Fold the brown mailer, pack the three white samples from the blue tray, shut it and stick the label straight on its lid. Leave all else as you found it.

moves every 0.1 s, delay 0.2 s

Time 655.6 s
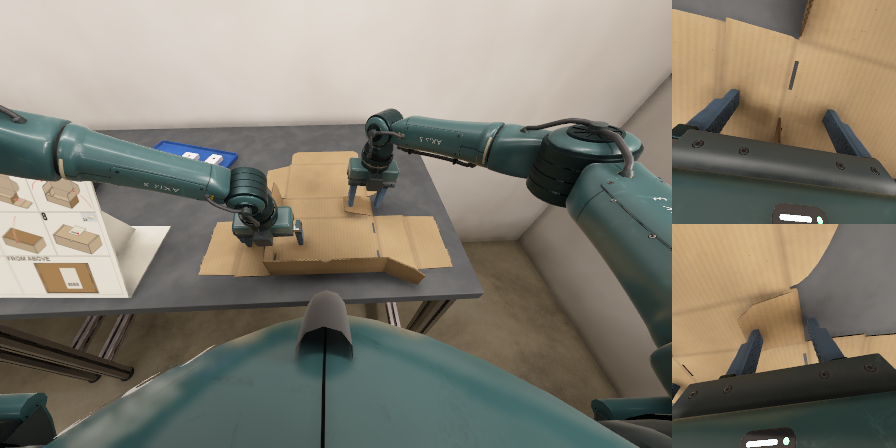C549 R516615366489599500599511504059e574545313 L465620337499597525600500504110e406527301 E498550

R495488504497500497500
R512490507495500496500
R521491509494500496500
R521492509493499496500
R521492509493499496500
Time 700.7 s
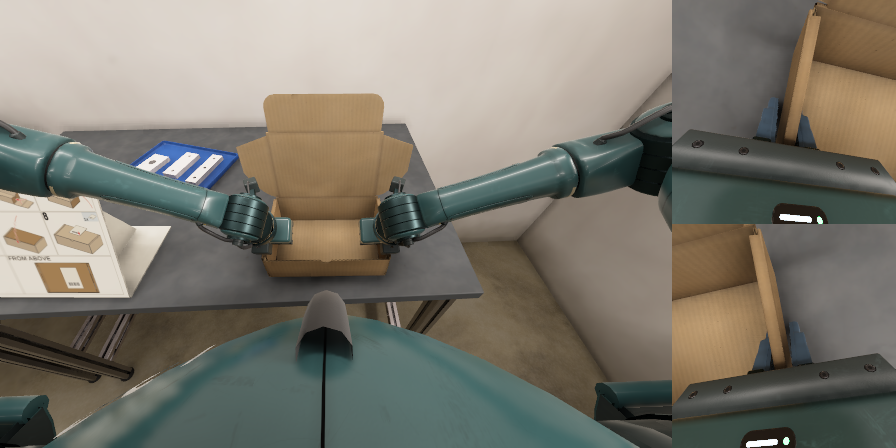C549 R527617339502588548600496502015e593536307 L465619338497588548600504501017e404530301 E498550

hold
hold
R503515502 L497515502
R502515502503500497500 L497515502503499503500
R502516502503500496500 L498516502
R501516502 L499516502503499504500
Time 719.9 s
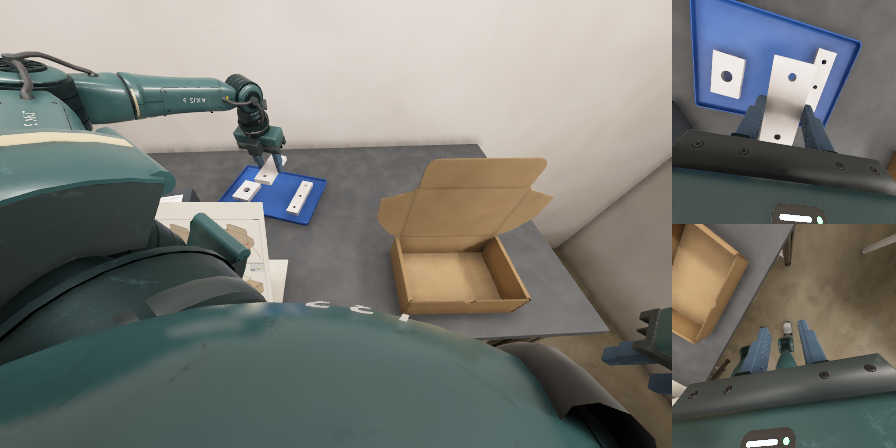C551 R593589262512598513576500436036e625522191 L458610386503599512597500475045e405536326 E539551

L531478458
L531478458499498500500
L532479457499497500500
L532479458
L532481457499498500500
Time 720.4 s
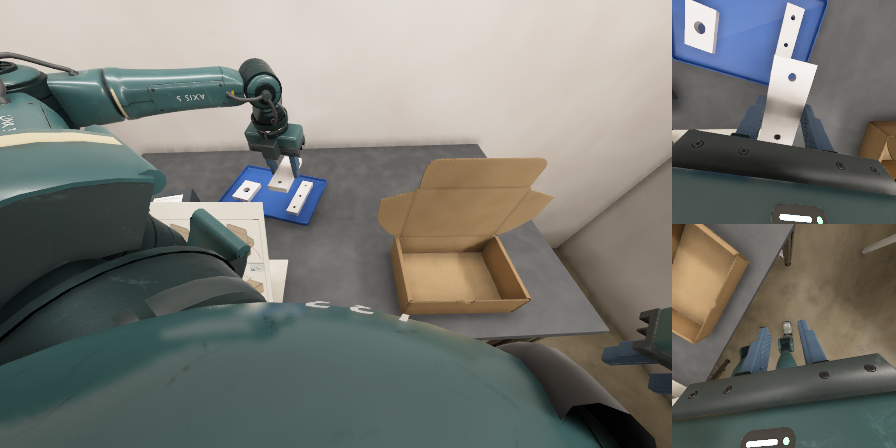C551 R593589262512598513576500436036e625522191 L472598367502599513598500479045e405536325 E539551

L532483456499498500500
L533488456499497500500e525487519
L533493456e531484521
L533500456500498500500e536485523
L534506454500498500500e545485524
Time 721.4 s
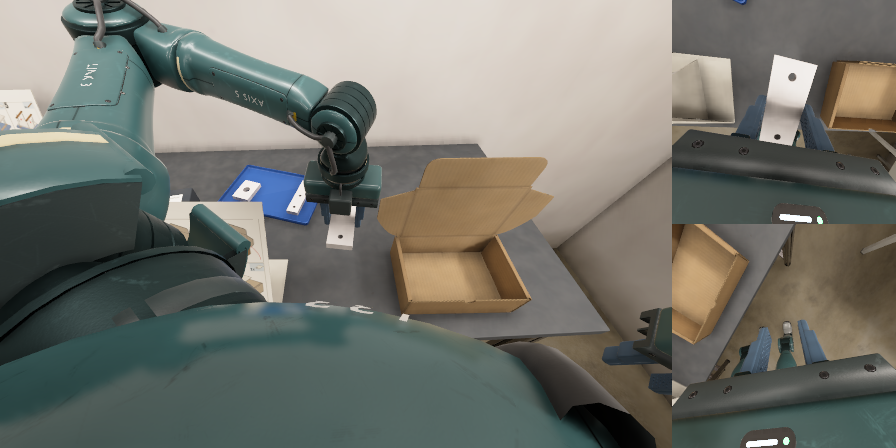C551 R593588262512598513576500436036e625522191 L508592319501599512599500488045e445524346 E539551

L553514491499498499500e561502500
L554513499499497499500e554504496
L554512504500497499500
L555513506500498499500
L555513506500498499500
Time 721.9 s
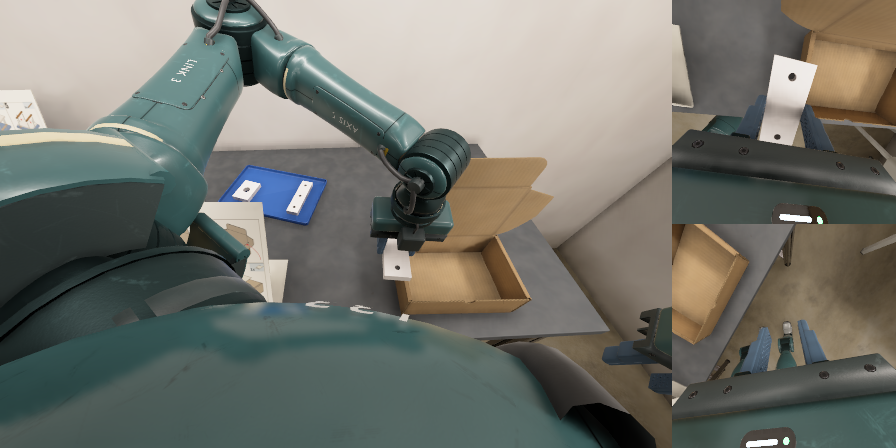C551 R593588262512598513576500436036e625522191 L534600312500599512600501493045e476527346 E539551

L555512507500497499500
L555512507
L554512507500498499500
L555513507500498499500
L554516508500497499500
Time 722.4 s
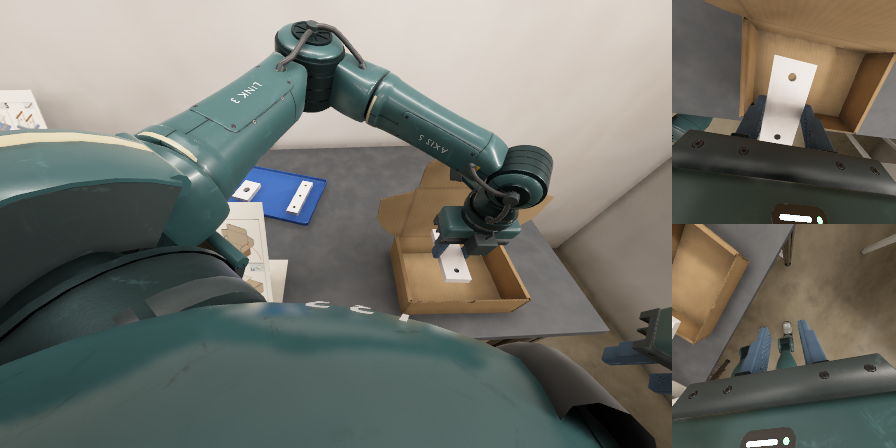C551 R593588262512598513576500436036e625522191 L563607315500599512600501497045e499533337 E539551

L548520507
L532530506501499499500
L516540506
L505545507
L501545506
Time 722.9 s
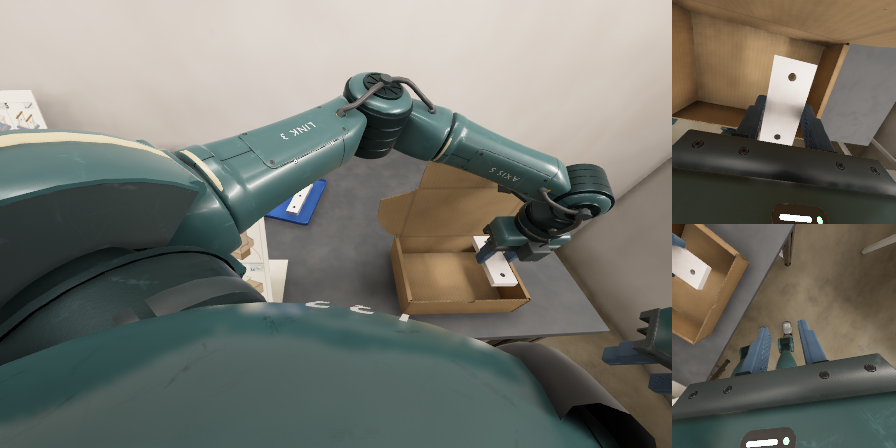C551 R593589262512598513576500436036e625522191 L585619317499599512600500501045e515545324 E539551

L500537504
L499527503
L499520501
L500516501500499500500
L500510501
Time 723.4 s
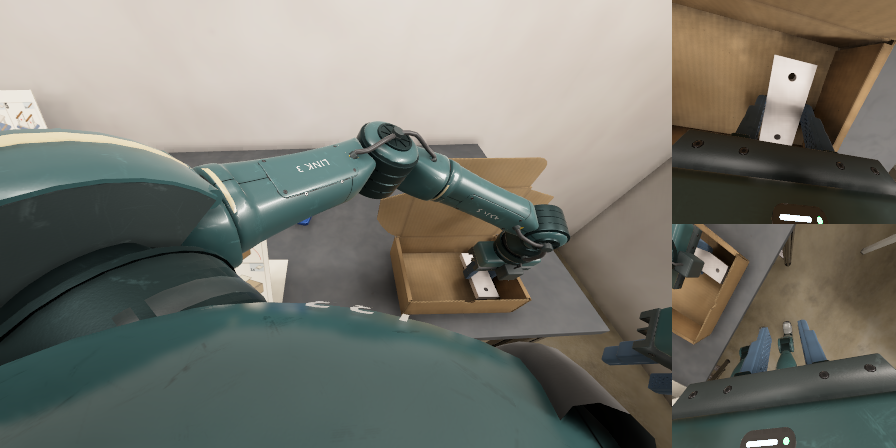C551 R593588262512598513576500436036e625522191 L586638319500599512600500501045e517555320 E539551

hold
hold
L500500500
L500500500500500500510
L500500500500500500509
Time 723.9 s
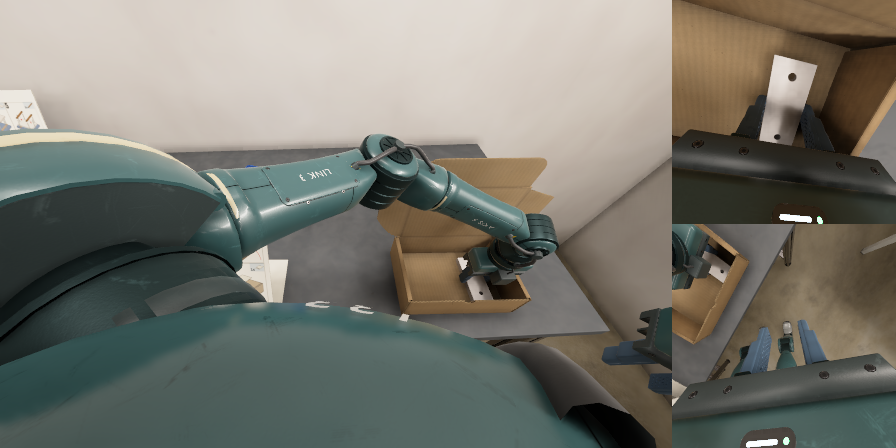C551 R593588262512598513576500436036e625522191 L586641319500599512600500501045e517557319 E539551

hold
hold
L500498500
L500488500
L500476499
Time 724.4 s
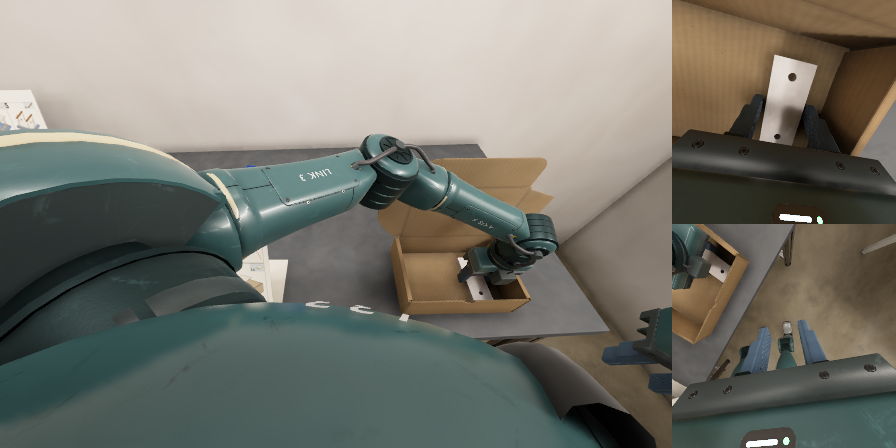C551 R593588262512598513576500436036e625522191 L586641319500599512600500501054e517556319 E539551

L500463499
L498455498
L492451497500501500500
L482452496
L467459495501502501500
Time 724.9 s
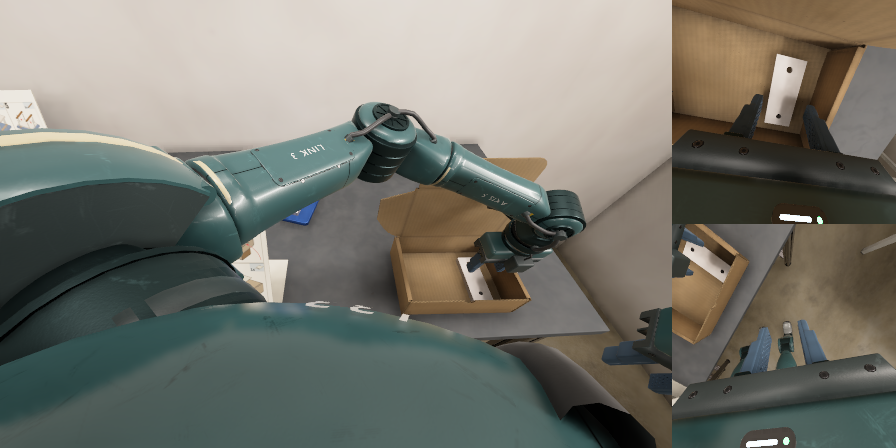C551 R593589262512598513576500436036e625522191 L585625318500599513600499501054e515548323 E539551

L456469495502502501500
L449474495502503502500
L449475495e463474521
L449476495501502501500e462475518
L449476495502503501500e462479515
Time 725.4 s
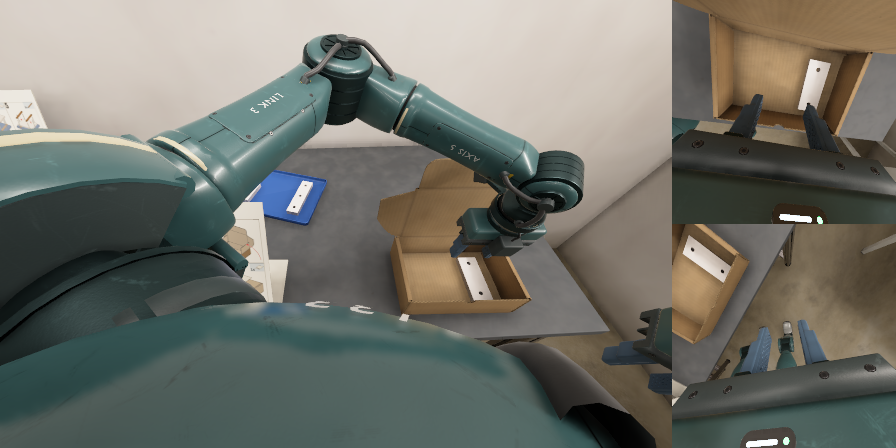C551 R593588262511598513576500436036e625522191 L566606316500599515600500497054e501533336 E539551

L448475495502503502500
L449475495501502502500
L448475495501502501500
L449476496502503501500
L449476498502503502500
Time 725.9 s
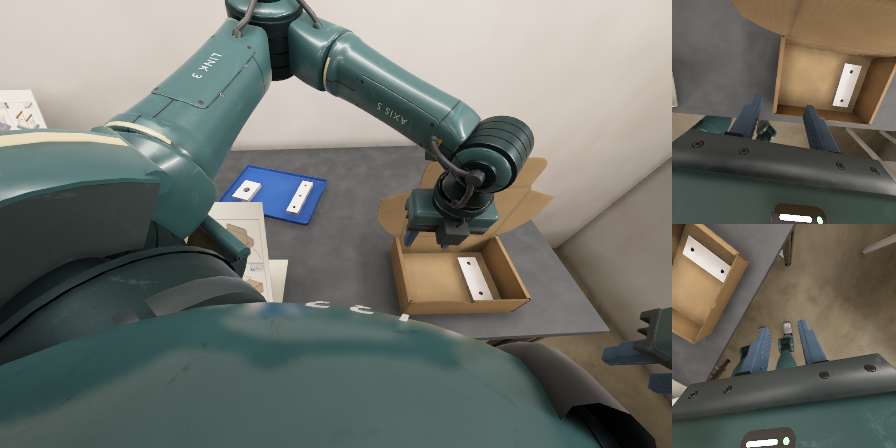C551 R593588262511598513576500436036e625522191 L539592313500598518600501493054e480522344 E539551

L449475501501502502500
L451474508501502502500
L452474516502503501500
L456475524502503501500e435500488
L459476530501502501500e436506483
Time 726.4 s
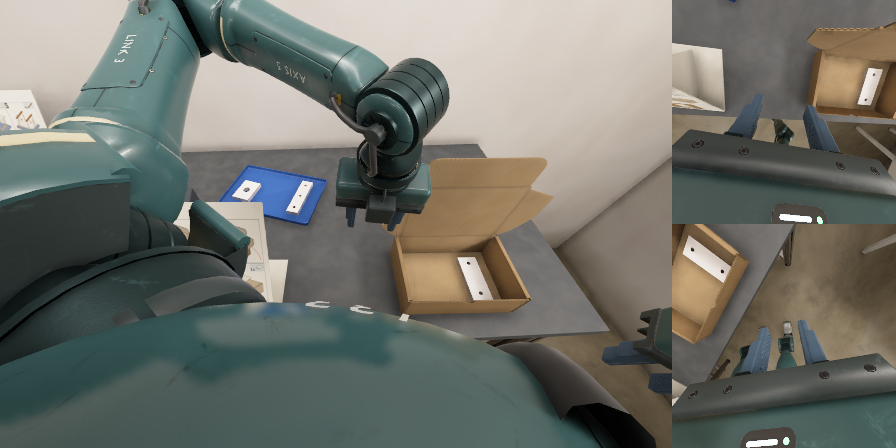C551 R593588262511598513576500436036e625522191 L513579315500598521599502488054e455516345 E539551

L460478535501502502500e439513480
L460481538502503502500
L460486538502503501500
L459492539502502501500
L460502540502502501500
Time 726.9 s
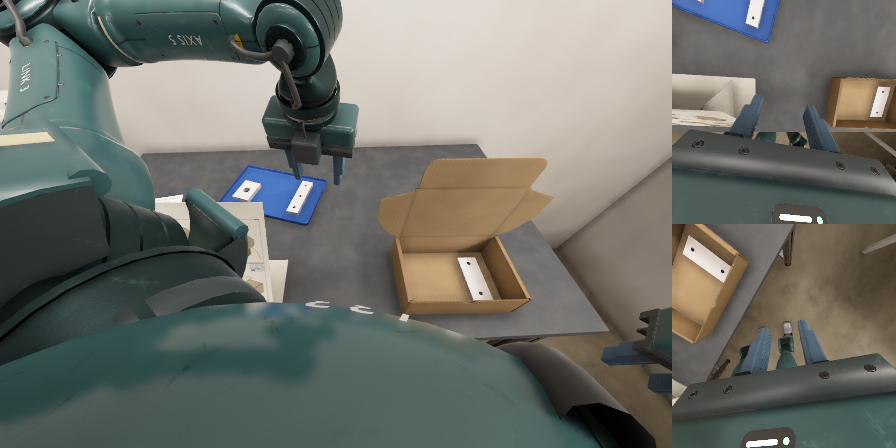C551 R593589262511598513576500436036e625522191 L490567333501597525598504482054e416524334 E539551

L460513539502503501500
L462522537502503501500
L463527536502502501500
L465531535503502501500
L465533534503503501500e483518473
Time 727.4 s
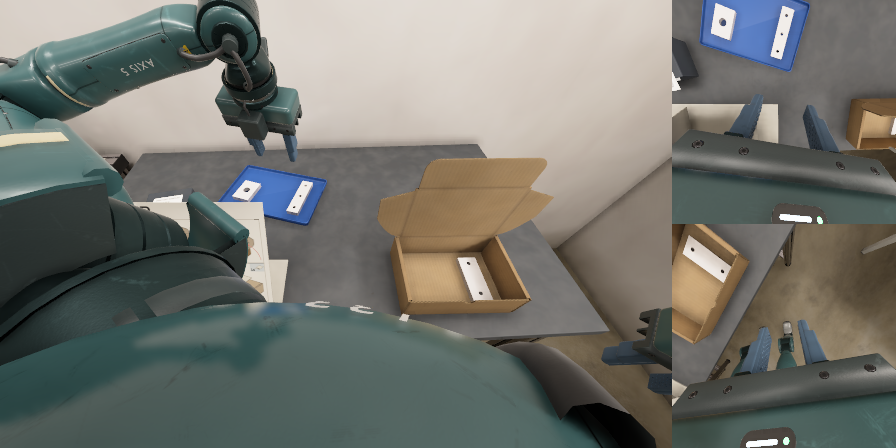C551 R593589262512598513576500436036e625522191 L472572350501596527598505478054e401536321 E539551

L465533534502503501500
L465534534502502501500
L465535533502502501500
L465534533502503501500
L465534534502503501500e497505493
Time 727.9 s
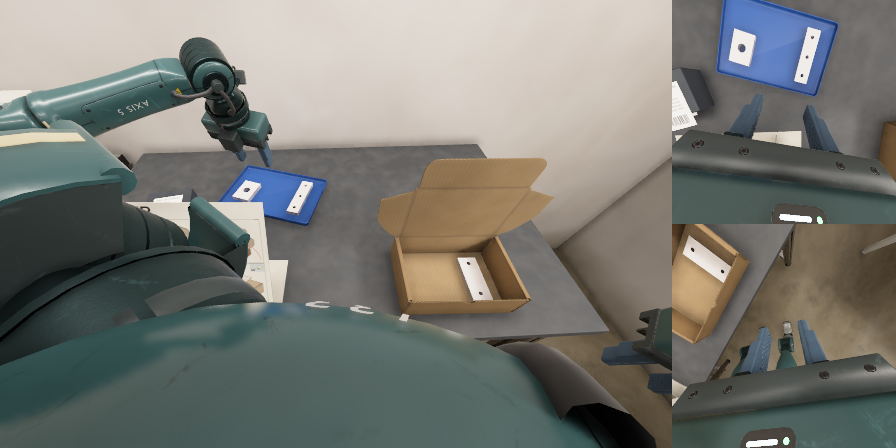C551 R593589262512598513576500436036e625522191 L454589367501595530596507474054e393543309 E539551

L465534534503502501500
L465534534503502501500
L465535532502503501500
L470539528502503501500
L477541522503502501500
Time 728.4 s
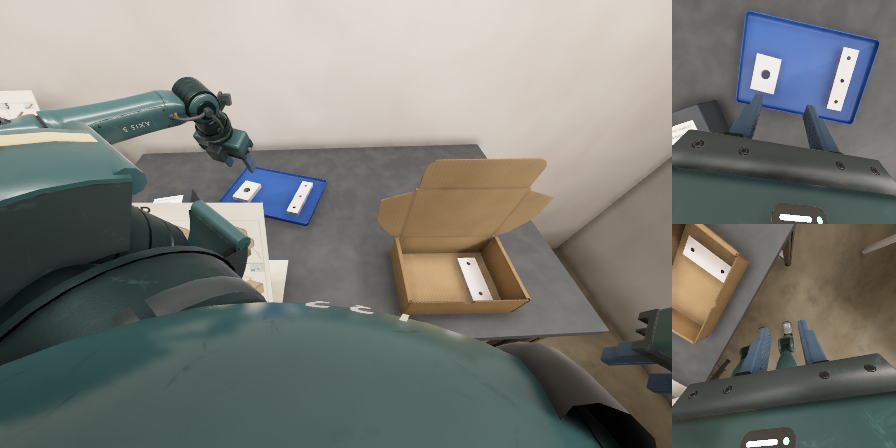C551 R593589262512598513576500436036e625522191 L435609386502594533595509469054e392544307 E539551

L486528513
hold
hold
hold
L500518506495500502522
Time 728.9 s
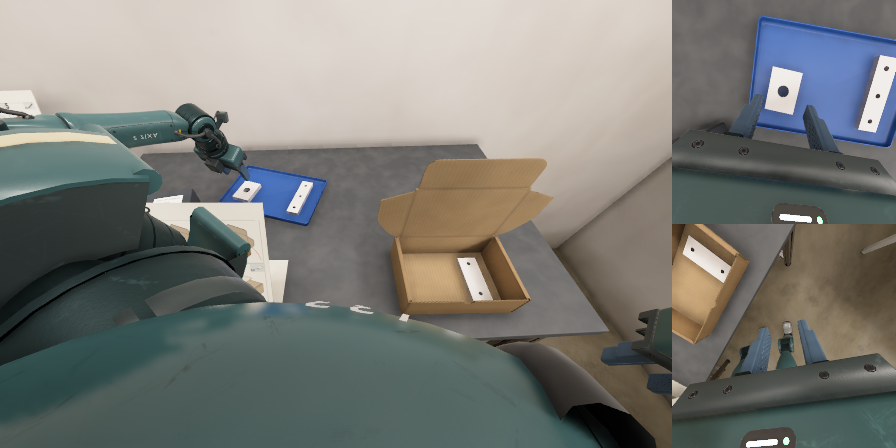C551 R593589262512598513576500436036e625522191 L429620392502593536594510468054e394542311 E539551

L501534511491499503500
L502537512492499503500
L501531510
L499522505e515502515
L499517501500500500500e509504507
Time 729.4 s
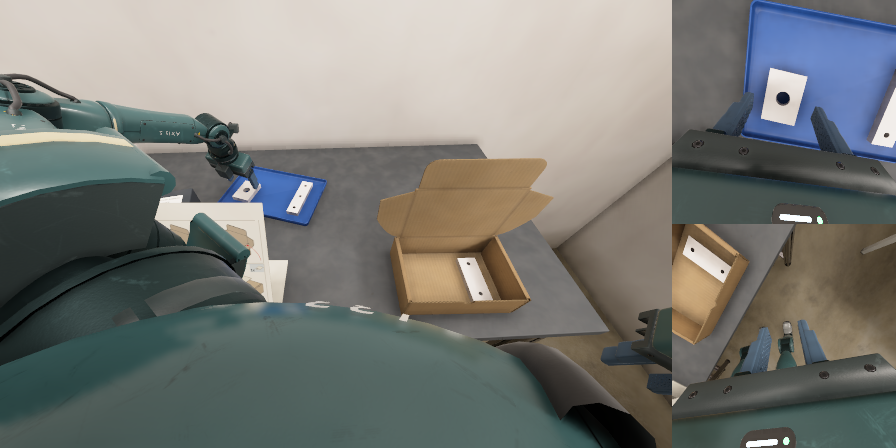C551 R593589262512598513576500436036e625522191 L429633396498596526594511468076e404539324 E539551

L500515500e506505505
L501513500e506504504
L500508500
hold
hold
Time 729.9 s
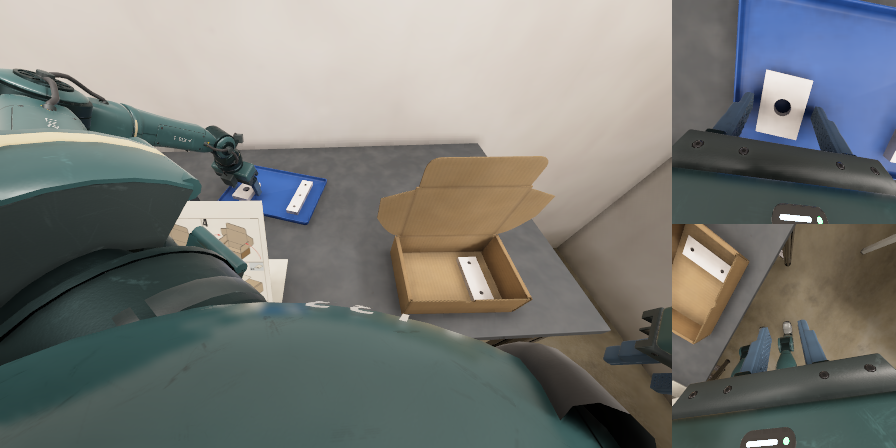C551 R593588262512598513576500436036e625522191 L429639396498597526594511468076e407539327 E539551

L500500500
L500500500500500500460
L500500500500500500460
L499500500500500500460
L499500500500500500460
L499500500500500500460
L500500500500500500490
